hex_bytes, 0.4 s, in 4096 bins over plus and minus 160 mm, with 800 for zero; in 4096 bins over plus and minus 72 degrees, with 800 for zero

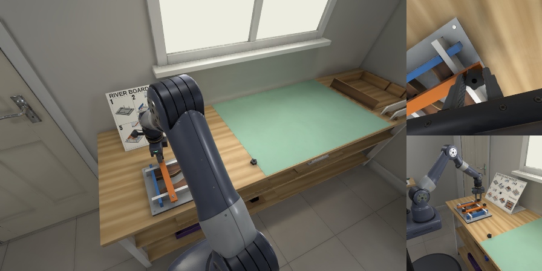R -196 665 525, 0 100 1, -17 -1 99, 31. Base. Camera 1524, 0 71 71, 100 0 0

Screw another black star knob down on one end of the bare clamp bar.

8047FA8047FF7F9C95FFF800800800
